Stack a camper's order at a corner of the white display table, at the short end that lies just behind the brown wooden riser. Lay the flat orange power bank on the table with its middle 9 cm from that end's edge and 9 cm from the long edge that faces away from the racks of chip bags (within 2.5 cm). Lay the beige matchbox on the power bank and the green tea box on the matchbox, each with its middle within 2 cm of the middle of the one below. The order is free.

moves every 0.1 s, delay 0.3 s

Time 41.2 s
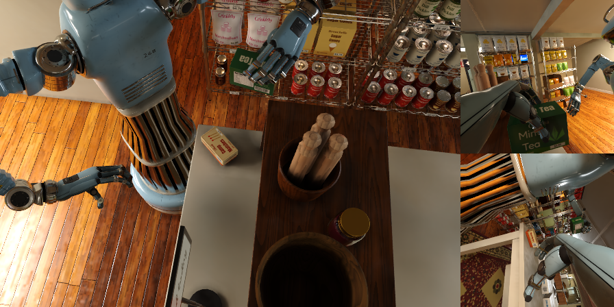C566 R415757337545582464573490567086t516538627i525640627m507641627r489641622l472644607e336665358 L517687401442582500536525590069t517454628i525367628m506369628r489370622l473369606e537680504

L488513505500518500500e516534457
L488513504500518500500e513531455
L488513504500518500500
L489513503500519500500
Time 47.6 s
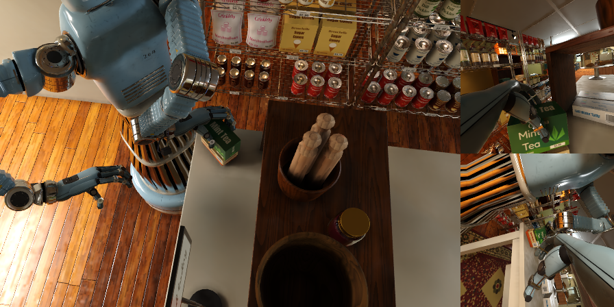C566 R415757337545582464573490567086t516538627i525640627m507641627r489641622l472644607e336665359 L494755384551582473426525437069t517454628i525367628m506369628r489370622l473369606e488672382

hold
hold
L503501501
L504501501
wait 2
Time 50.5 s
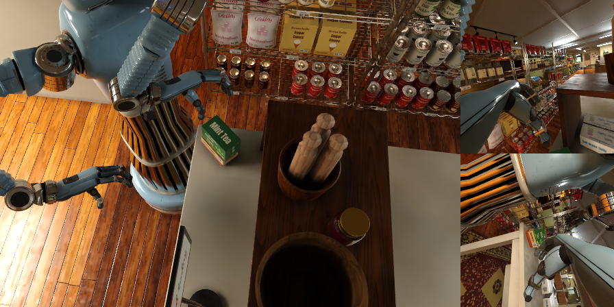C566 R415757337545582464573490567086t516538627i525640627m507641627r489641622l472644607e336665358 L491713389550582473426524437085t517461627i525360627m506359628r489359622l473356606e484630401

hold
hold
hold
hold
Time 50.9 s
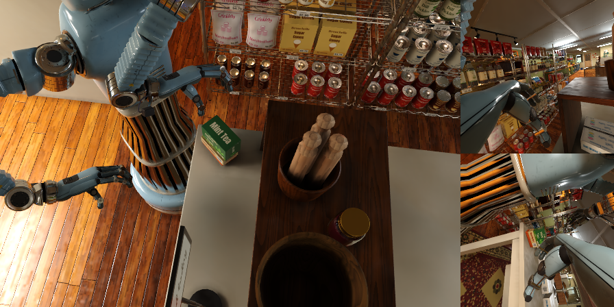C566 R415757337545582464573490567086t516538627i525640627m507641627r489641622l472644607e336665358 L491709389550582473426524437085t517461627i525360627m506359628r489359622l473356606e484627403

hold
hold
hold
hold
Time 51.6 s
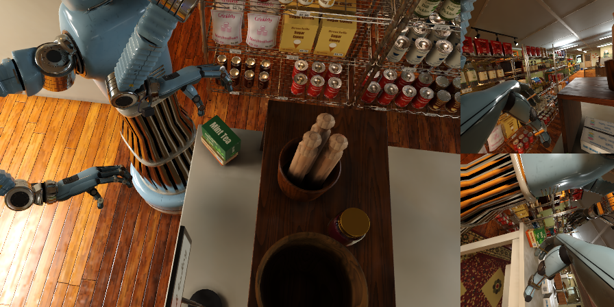C566 R415757337545582464573490567086t516538627i525640627m507641627r489641622l472644607e336665358 L491709389551582473426525437085t517461627i525360627m506359628r489359622l473356606e484627403

done
